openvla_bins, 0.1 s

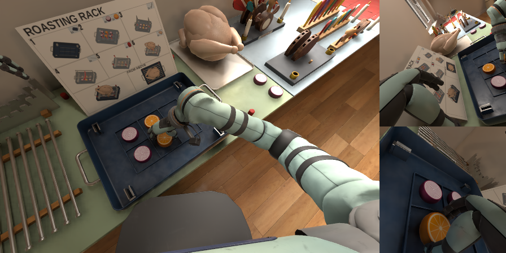R -87 40 516, -3 47 88, -100 -1 -2, 49, tips 13 8 104, 18 70 105, 3 70 105. L -404 -82 323, 17 47 86, -55 77 -32, 80, tips 13 7 104, 18 -86 105, 3 -85 105. Base. Head -6 50. Camera 513, 3 -46 -89

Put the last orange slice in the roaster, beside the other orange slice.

128 130 131 128 128 128 109 128 128 128 128 128 128 128 128 128 128 128 128 128 128 128 252 128 128 128 128 128 128 128 128 128 128 128 128 128 128
